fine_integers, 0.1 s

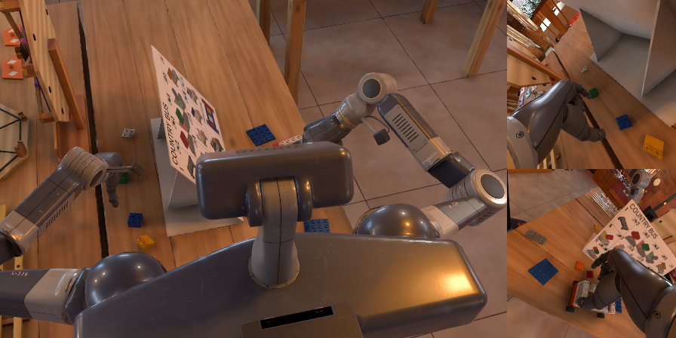R 457 -217 155, 5 3 -100, -9 100 3, 47, tips 15 4 125, 15 89 126, 6 43 74, -9 40 65, -21 39 59. L 522 258 112, 0 0 -100, -98 18 0, 48, tips 15 -3 124, 15 -90 125, 6 -43 74, -10 -40 66, -21 -39 59. Base. Camera -319 101 1129, 63 -13 -77, -21 -98 0
45703,-21682,15481,-1377,30850,459,4672,1548,446,12480,1507,8886,12588,630,4350,7411,-945,3974,6542,-2131,3903,5942,52243,25817,11229,-20164,24077,3,4833,1513,-324,12449,1492,-8996,12535,633,-4318,7396,-985,-4035,6554,-2115,-3886,5937,0,0,0

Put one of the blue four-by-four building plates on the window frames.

41275,-21149,13034,-299,31070,370,4904,1546,289,12420,1502,9052,12526,625,4312,7383,-945,3974,6515,-2115,3903,5947,52269,25803,11202,-20170,24085,-7,4881,1510,-340,12448,1495,-9016,12533,636,-4325,7333,-990,-4030,6542,-2048,-3900,5862,-13,-17,0
